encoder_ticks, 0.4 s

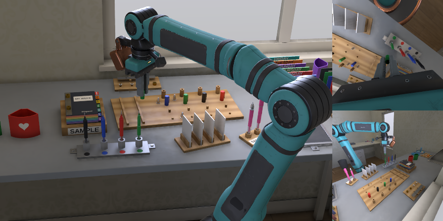R joints -54 -24 116 -1 88 -11, 271 280 202, 0 -1 -100, -90 43 -1, 12. Camera -1189 -23 1047, 84 13 -52, 17 -98 3
1438,1777,3368,2041,3051,1927,12

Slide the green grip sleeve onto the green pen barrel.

1405,1769,3396,2048,3032,1964,0
